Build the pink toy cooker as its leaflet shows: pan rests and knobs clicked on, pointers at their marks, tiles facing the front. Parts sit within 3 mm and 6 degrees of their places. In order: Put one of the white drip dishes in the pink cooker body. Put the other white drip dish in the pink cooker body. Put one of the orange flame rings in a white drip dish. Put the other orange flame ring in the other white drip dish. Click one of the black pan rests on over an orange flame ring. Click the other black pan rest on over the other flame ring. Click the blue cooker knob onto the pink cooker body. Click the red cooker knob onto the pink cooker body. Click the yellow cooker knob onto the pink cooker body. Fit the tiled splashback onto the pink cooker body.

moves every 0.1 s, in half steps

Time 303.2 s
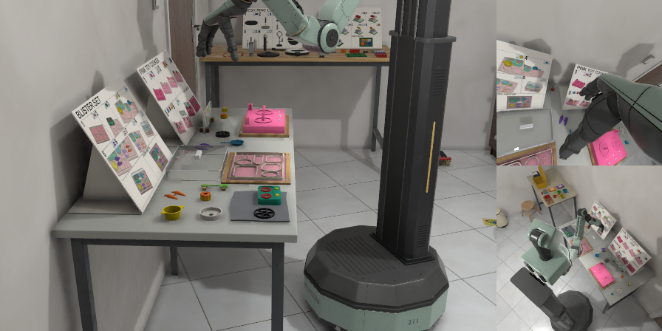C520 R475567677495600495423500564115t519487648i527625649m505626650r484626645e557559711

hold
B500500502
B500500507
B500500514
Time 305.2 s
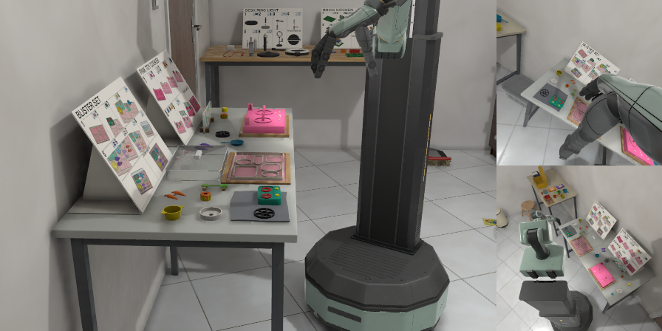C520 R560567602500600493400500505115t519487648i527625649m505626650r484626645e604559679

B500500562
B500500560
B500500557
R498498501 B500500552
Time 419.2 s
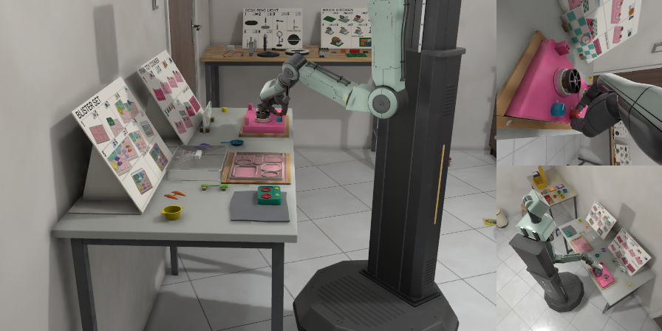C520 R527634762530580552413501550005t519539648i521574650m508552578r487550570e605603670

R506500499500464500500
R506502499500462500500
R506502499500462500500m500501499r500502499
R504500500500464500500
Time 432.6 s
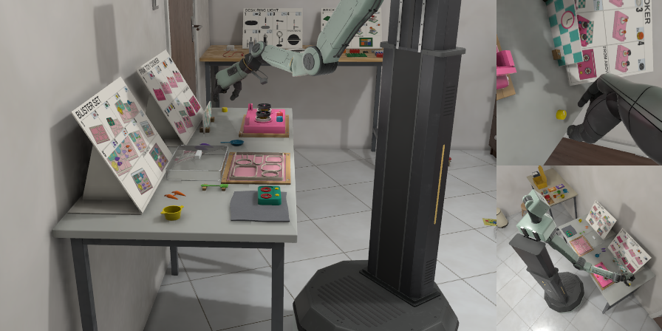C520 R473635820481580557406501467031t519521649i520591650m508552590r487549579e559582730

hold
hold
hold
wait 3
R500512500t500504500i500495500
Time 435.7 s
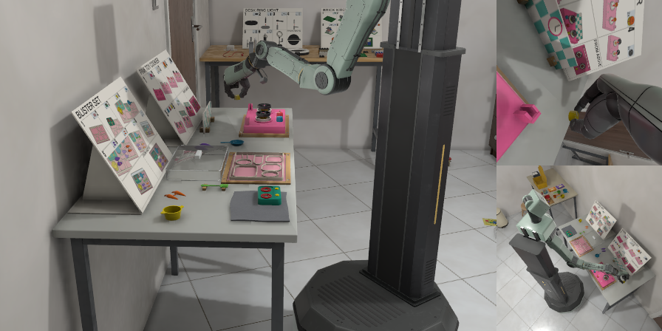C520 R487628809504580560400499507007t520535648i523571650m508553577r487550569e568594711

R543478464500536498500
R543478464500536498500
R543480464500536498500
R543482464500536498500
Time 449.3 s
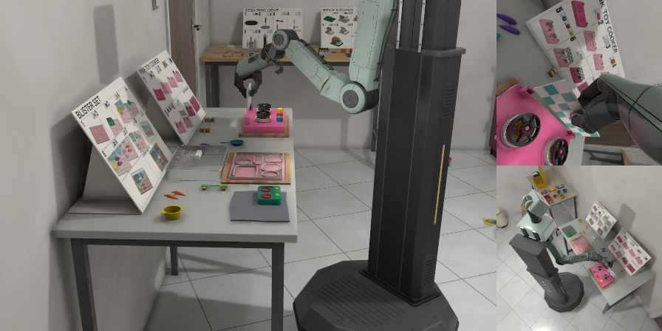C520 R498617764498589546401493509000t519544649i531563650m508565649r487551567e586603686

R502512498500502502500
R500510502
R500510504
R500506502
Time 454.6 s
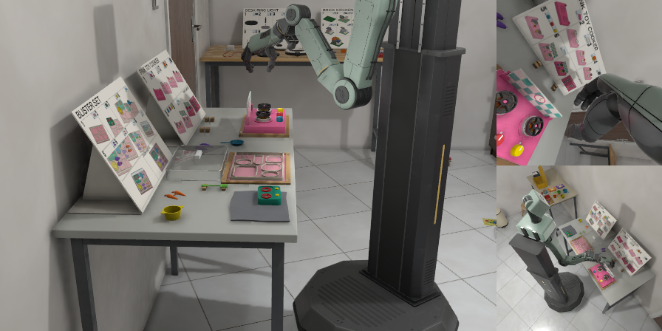C520 R509595773498586552401492510045t519524649i531588650m508588650r487548579e582601693

done
